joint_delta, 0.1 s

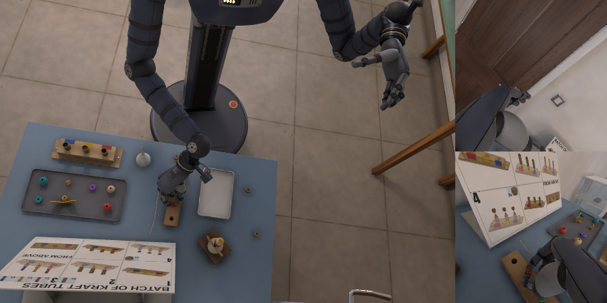R joints 18 12 -33 83 -23 -82 116, 577 -212 47, 41 11 -91, 26 -97 0, 0, tips 15 36 124, 16 58 125, 6 43 72, -9 40 63, -21 39 57. L joints 14 32 28 142 63 -76 89, 456 249 535, 48 -87 -12, -87 -49 5, 96, tips 15 12 123, 21 -106 124, 4 -106 125, -13 -107 122, -28 -104 102. Torso joints 828. Camera 849 -274 1194, -35 21 -92, 14 98 17

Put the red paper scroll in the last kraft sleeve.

R499508510545508467476499t501508498i501494498m500500498r500500498l500500497
